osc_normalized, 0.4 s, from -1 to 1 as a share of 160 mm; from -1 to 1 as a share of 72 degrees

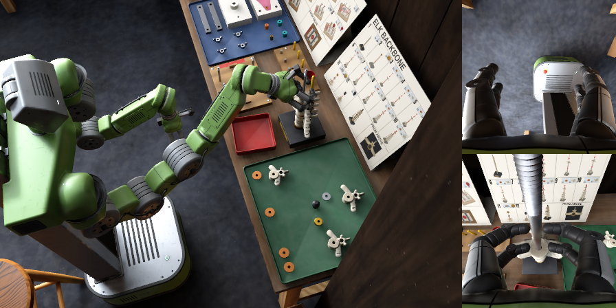R 789 1 1039, 80 1 -60, 1 -100 0, 17, tips 18 -20 129, 18 13 128, -18 22 130, -18 -22 130. L 342 184 715, 0 0 -100, 0 -100 0, 126, tips 18 74 147, 18 -74 147, -18 -74 147, -18 74 147. Base. Camera 401 -746 2196, 7 47 -88, 96 -28 -7

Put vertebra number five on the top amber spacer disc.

[-0.003, -0.003, -0.015, 0.000, 0.000, 0.000, 0.33, 0.000, -0.052, 0.013, 0.000, 0.087, 0.016, 0.000, 0.084, 0.014, 0.000, -0.079, 0.013, 0.000, 0.000, 0.000, 0.000, 0.000, 0.000, -1.00, 0.000, 0.000, 0.000, 0.000, 0.000, 0.000, 0.000, 0.000, 0.000, 0.000, 0.000, 0.000, 0.000, 0.000, 0.000]
